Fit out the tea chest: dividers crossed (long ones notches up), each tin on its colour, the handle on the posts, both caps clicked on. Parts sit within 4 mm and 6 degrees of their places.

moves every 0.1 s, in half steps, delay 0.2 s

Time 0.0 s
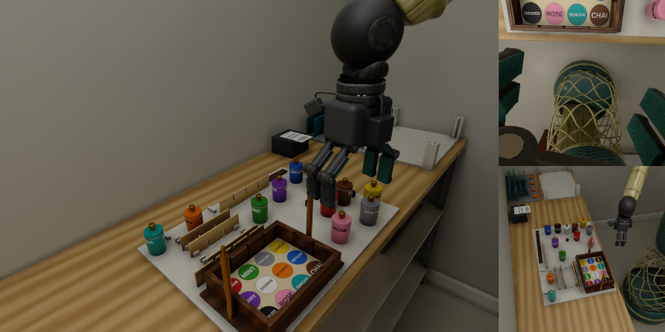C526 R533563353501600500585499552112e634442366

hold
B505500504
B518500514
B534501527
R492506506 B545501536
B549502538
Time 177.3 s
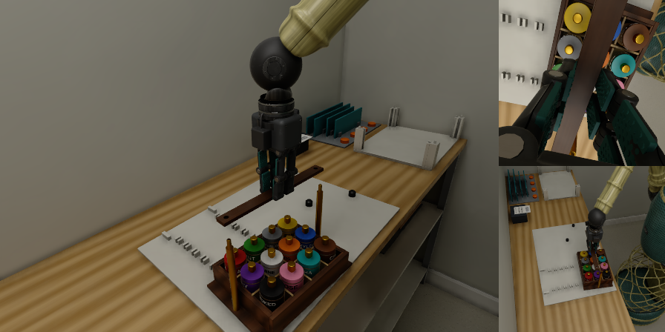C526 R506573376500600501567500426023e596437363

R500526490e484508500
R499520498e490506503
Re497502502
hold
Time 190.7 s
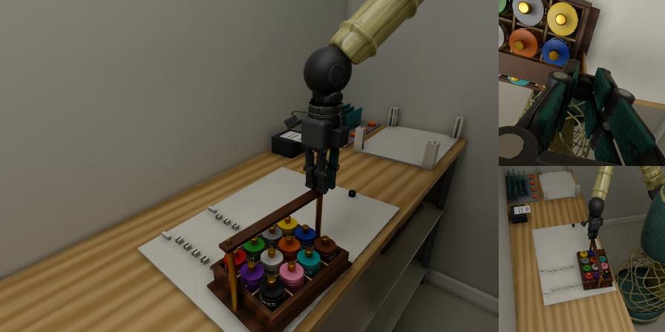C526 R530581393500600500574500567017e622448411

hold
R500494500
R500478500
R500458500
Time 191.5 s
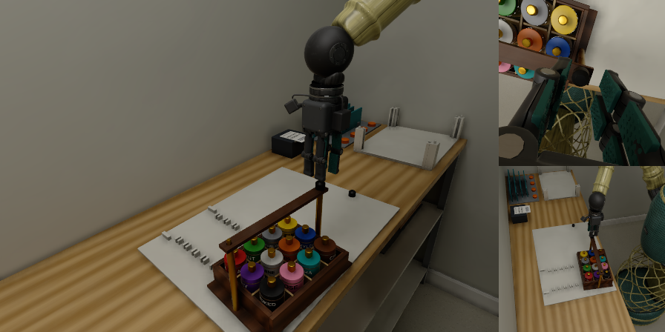C526 R530568394500600500575500567034e631446410

R536484555e554510523
R542518566e545518531
R544538572e539522536
R547548572e537526537
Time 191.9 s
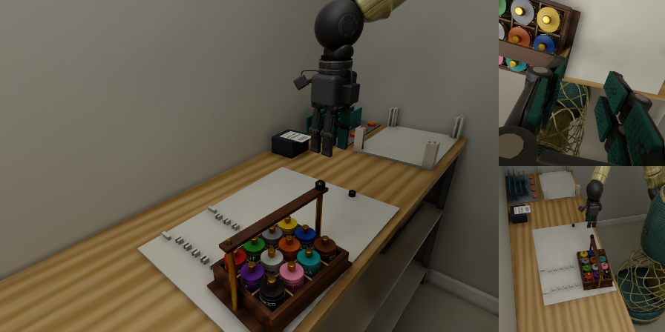C526 R538564405499600500574500567044e643448415

R551550574e537528537
R551550577e539530536
R549550578e539530536
R551550577e537532534
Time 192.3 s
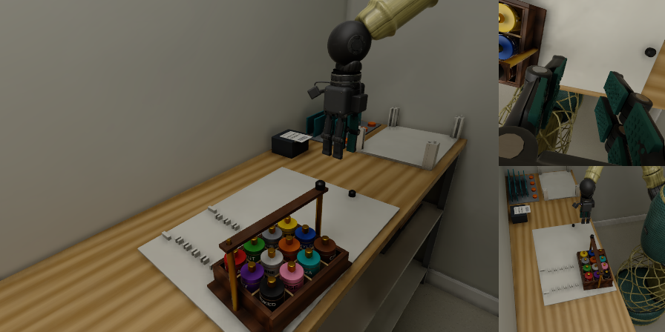C526 R548574421500600499574501567044e651454423

R550550575e536532533
R550552575e535534531
R547556572e529536530
R543566568e520536532
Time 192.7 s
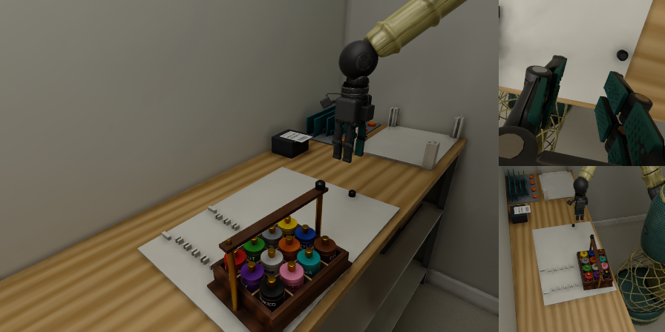C526 R559585437500600499574501567044e660462431

R536578555e506538533
R526588543e488538533
R516594526e471536531
R507584512e463530527
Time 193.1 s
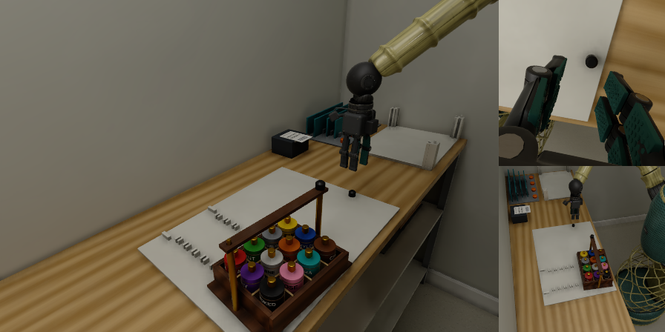C526 R567599448500600499574501567044e663468437

R502562503e469520519
R500536500e477510510
Re490504503
R499502498
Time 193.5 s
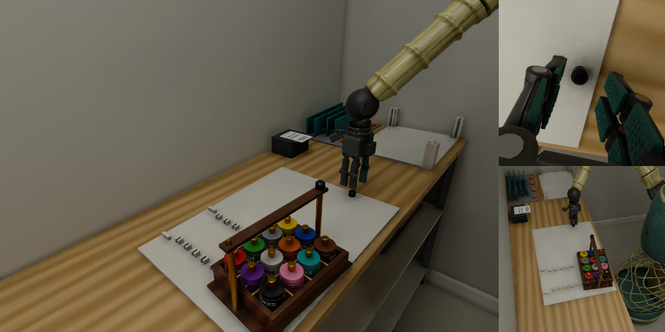C526 R568615451500600499574500567044e657475443

hold
hold
R499512498
R499524496
R498534497
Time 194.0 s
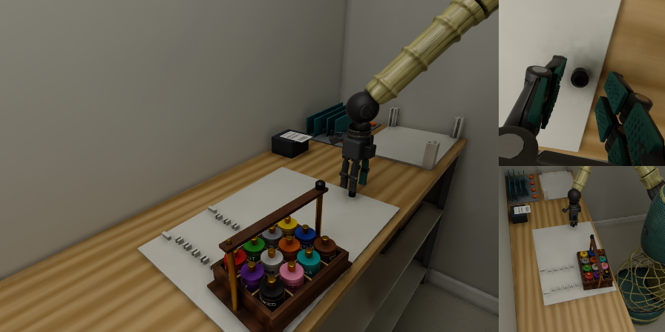C526 R568616451500600500574500567044e654476443

R498532497500498500491e480514511
R499520498e491512507
R500508500e497506502
R500502500e498502501
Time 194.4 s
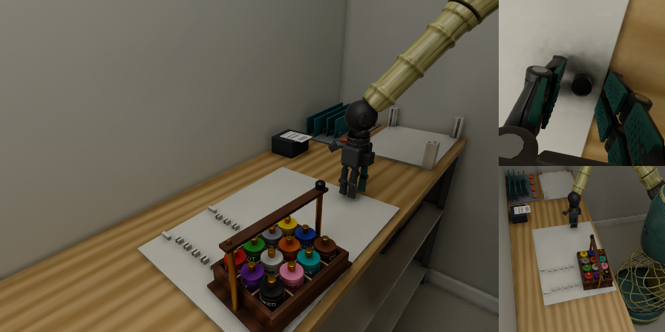C526 R568623450500600500574500567035e651478445

Re498500501
hold
R500500500500500500465
hold
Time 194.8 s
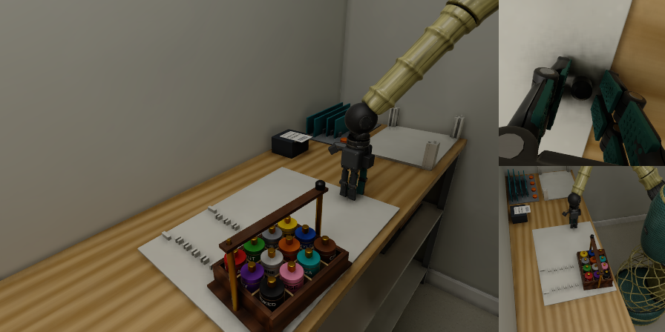C526 R568624451500600500574500567035e650478445

hold
hold
R499496498
R500482497
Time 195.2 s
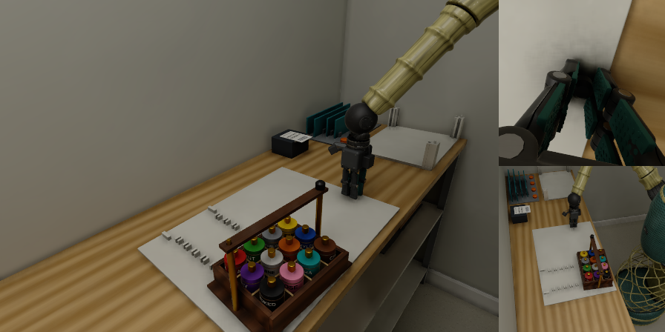C526 R568624451500600500574500567018e650478445

R498462497e518484488
R484436487e521474481
R470420472e510466474
R448430454e480464472
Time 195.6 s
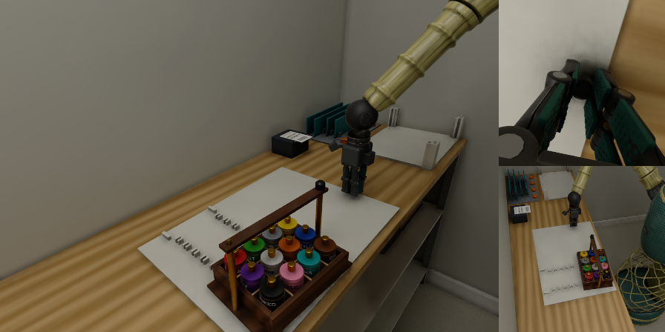C526 R568620450500600500574500567018e652477444

R429446439e449470474
R418460432e432474475
R417464431e430476476
R418466429e430480473
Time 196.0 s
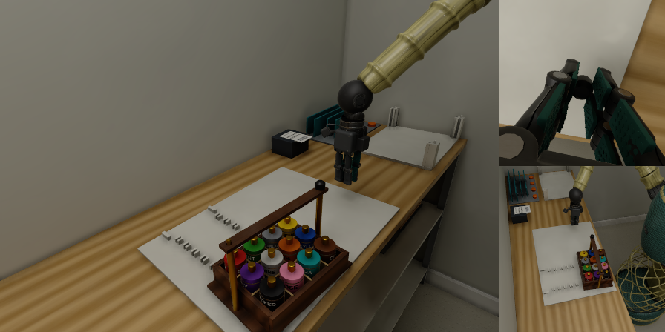C526 R558606442500600500574500567018e649469438

R418464429e432480472
R417464428e432482469
R419464427e434484468
R422466427e435486467
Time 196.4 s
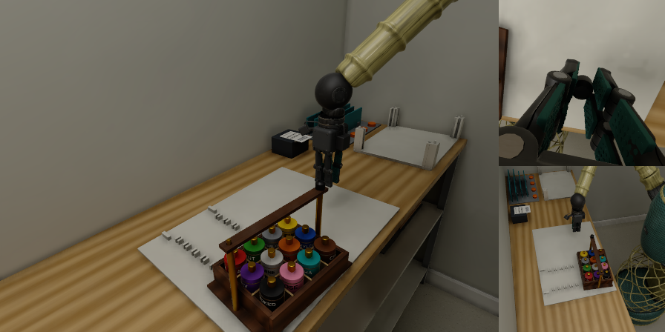C526 R538597425500600500574500567018e629463430

R425464424e437484463
R428464419e441484460
R431464417e442486459
R433464415e444486458
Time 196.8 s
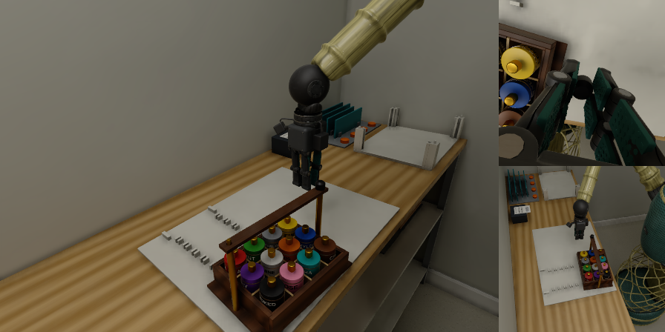C526 R523590411500600500574500567018e618460424

R434464414e446488454
R440466412e449488451
R444464409e450488450
R445464408e451488452
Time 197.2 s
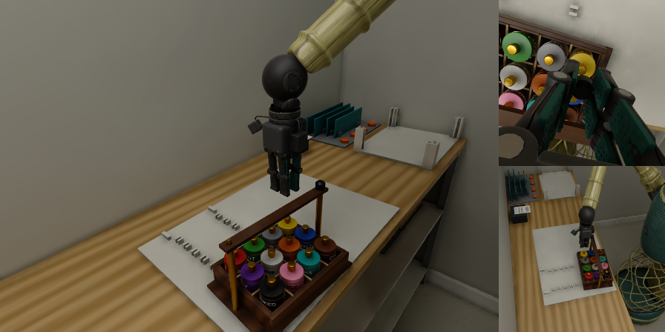C526 R507582391500600501574499567018e603456411

R445464408e452490449
R445464408e453492448
R447466407e455496446
R451470416e459498451
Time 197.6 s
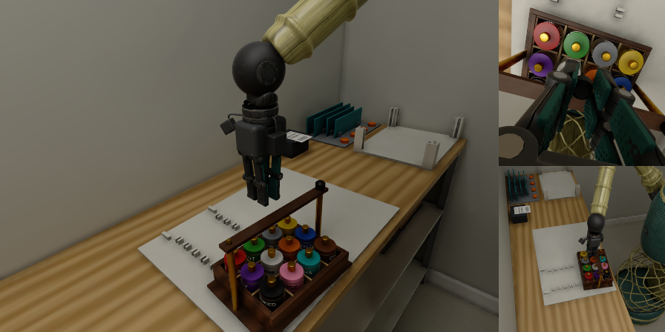C526 R497575374500600501574499567018e595454403

R457478427e462500456
R465500443e463506466
R474524457
R486536476
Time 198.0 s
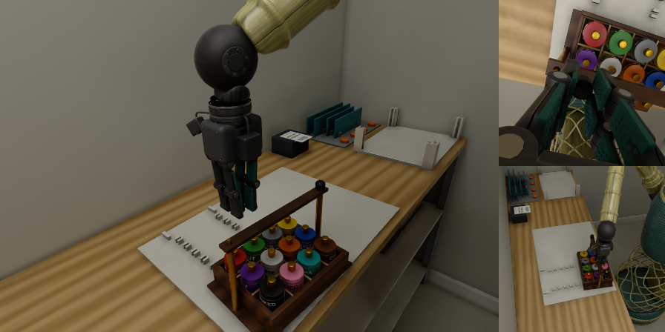C526 R486568356500600501574499567018e586453391

R495536491
R502522499
hold
hold
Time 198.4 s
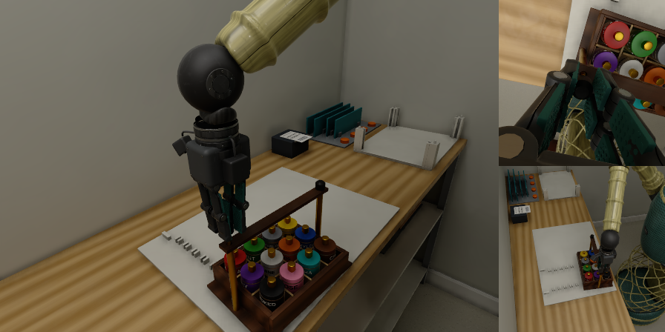C526 R482575350500600500574500567018e579456387

hold
R498502501
R500506503
R500510503
R498510501
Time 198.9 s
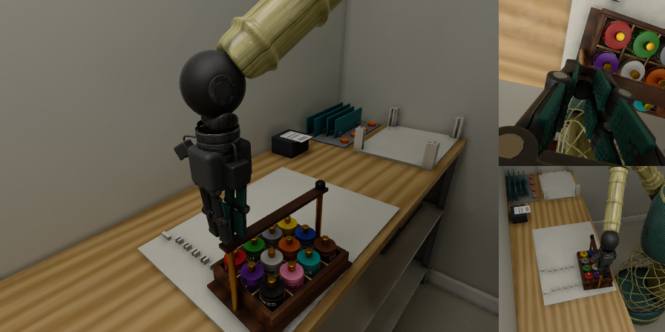C526 R482576350500600500574500567018e578456387

R498510501
R500510500
R500510500
R500510500
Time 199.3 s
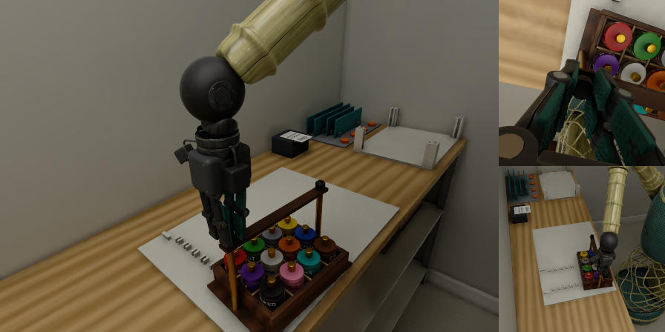C526 R482578350500600500574500567018e578457387

R500510500
hold
hold
hold
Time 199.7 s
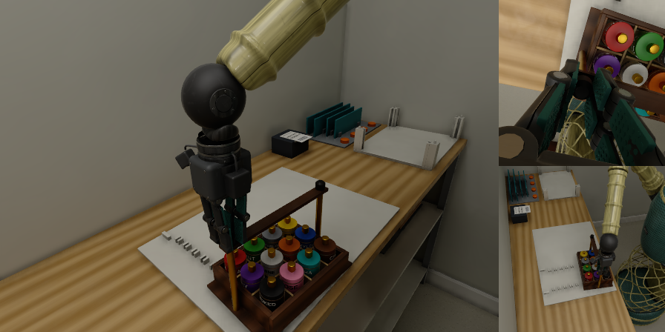C526 R482580350500600500574500567018e577457387

R498506501e496506508
R498512501
R498516501
R500522500
R500524500
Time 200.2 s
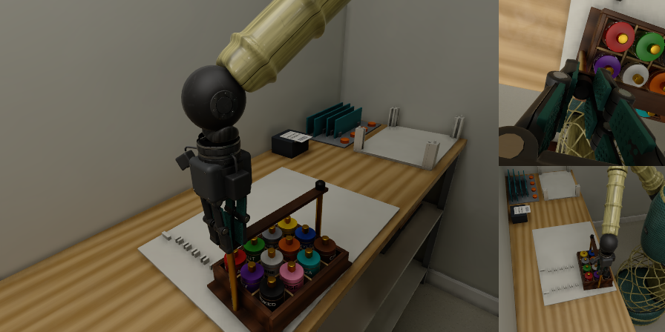C526 R482580350500600500574500567018e576458388

R498522501
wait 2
R498514501
R498508501
R498504501
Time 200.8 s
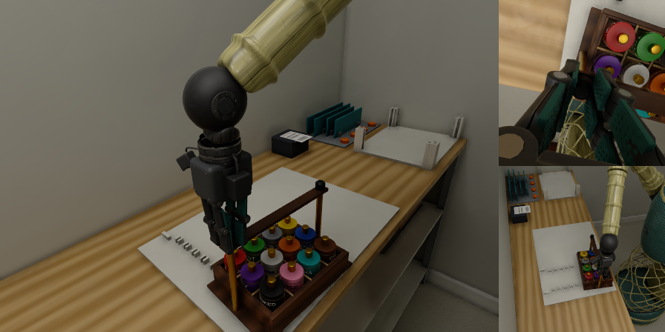C526 R482581350499600500574500567018e576458388

R498500501
R498498501
hold
hold
R500500500
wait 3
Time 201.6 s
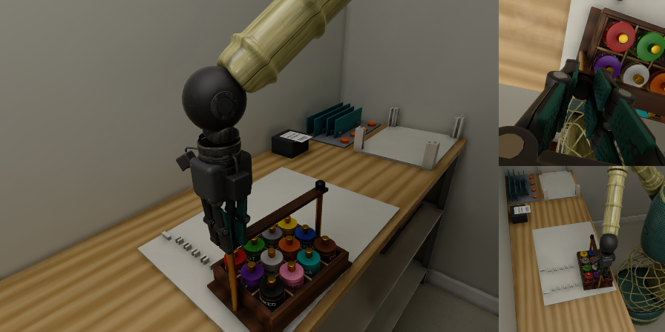C526 R482581350500600500574500567018e576458388

R500500500500500500516
hold
hold
hold
R500494500
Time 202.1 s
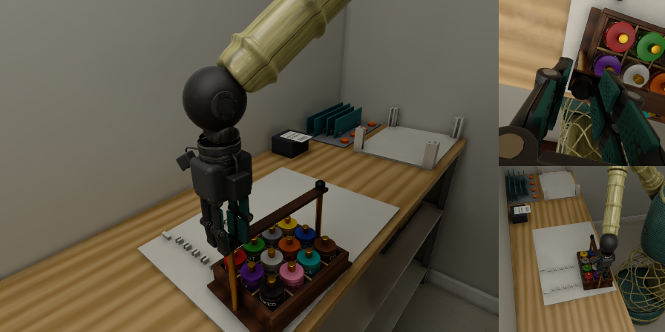C526 R482581350500600500574500567034e576458388

R500482500
R500462500
R500436500
R500422500500500500540e531480504
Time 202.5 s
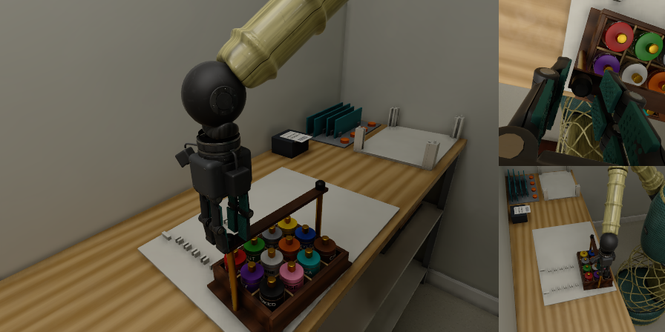C526 R482577350500600500574500567034e578456387

R502422499500500500540e529482505
R505434493499500498540e527482499
R513454484499500498540e524482491
R521472475500500500537e520482489
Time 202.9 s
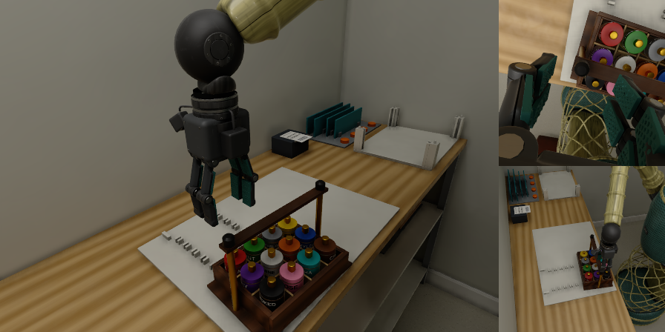C526 R482562350499600500574500567073e584453388

R523484474e515486490
R518492481e511490491
R510498490e505496496
hold
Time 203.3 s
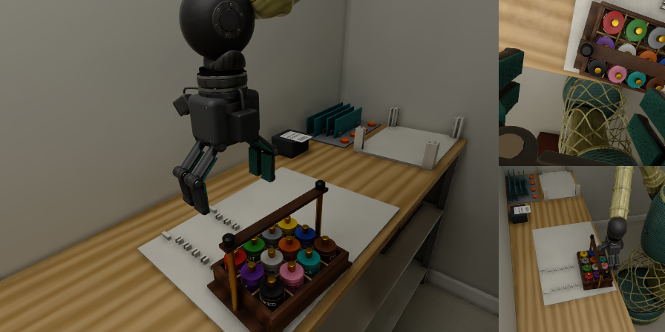C526 R487556345499600500574500567112e589448385

hold
hold
hold
hold
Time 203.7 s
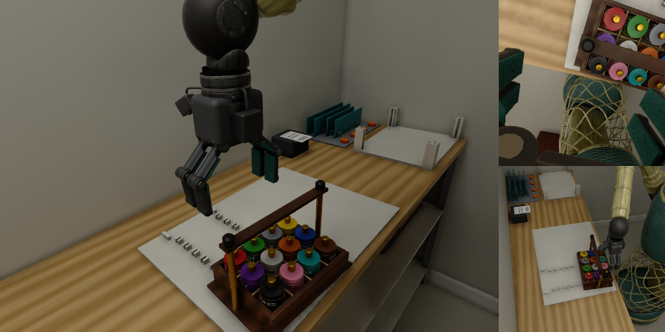C526 R487556345500600500574500567112e589448385

hold
hold
hold
hold
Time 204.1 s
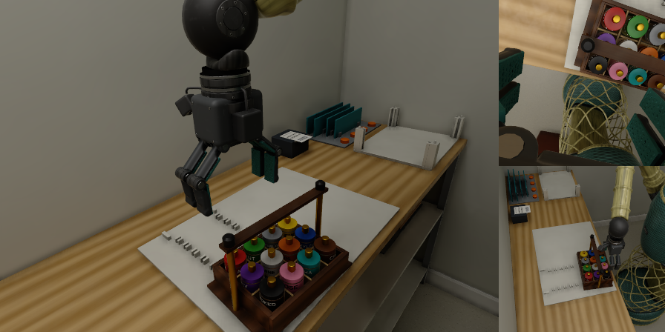C526 R487556345500600500574500567112e589448385

hold
hold
hold
hold
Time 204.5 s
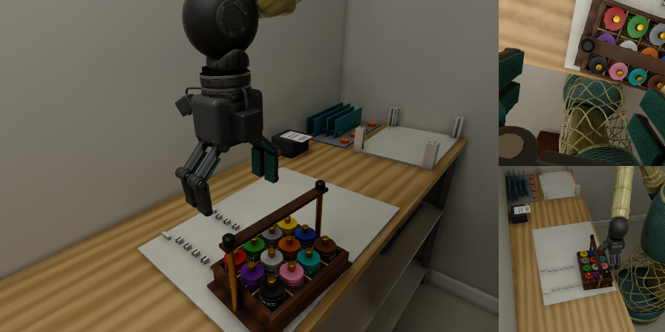C526 R487556345500600500574500567112e589448385

done
